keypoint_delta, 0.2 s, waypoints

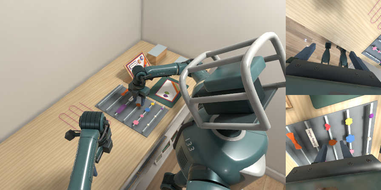R -3 869 800, 0 100 -1, 82 -1 -57, 42. L -132 691 363, 0 100 0, 29 0 96, 110. Base. Camera 920, 2 71 70, 100 -2 0

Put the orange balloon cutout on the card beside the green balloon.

R500503501500500500500500500 L500500500 B500500500
